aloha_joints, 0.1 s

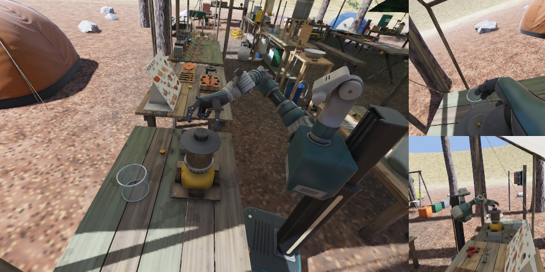R joints 117 41 -84 118 -100 50 -70, 472 98 1072, -1 81 -59, 100 2 1, 83, tips 15 -2 124, 24 95 126, 6 95 125, -10 41 66, -22 39 59. Torso joints 481. Camera 329 628 1441, 19 -76 -62, -95 -30 8
[2.041, 0.715, -1.462, 2.057, -1.739, 0.877, -1.220, 0.86, 0.015, -0.002, 0.124, 0.024, 0.095, 0.126, 0.006, 0.095, 0.125, -0.010, 0.041, 0.066, -0.022, 0.039, 0.059, 0.481]

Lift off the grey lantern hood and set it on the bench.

[2.029, 0.723, -1.468, 2.075, -1.759, 0.872, -1.209, 0.86, 0.015, -0.002, 0.124, 0.024, 0.096, 0.126, 0.006, 0.096, 0.125, -0.010, 0.041, 0.066, -0.022, 0.039, 0.059, 0.481]
